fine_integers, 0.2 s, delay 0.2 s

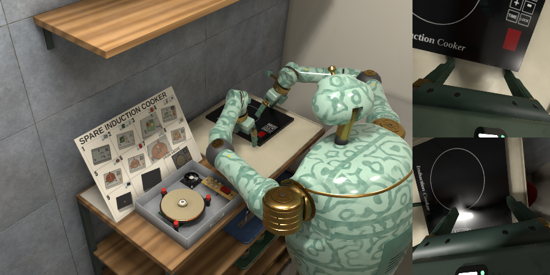R 646 -298 41, 36 20 -91, 20 -97 -13, 108. L 588 -106 19, 4 -26 -96, -99 -15 -1, 110. Base. Camera -352 907 1079, 60 -52 -61, -65 -76 1
64564,-29763,4095,-29077,-2526,-5695,10765,58840,-10642,1859,22365,-19318,3079,10990,0,0,0

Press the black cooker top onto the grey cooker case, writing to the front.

64790,-30894,3944,-28929,-2455,-5636,10765,59208,-10401,1794,22311,-19449,3072,10983,2,-7,-3
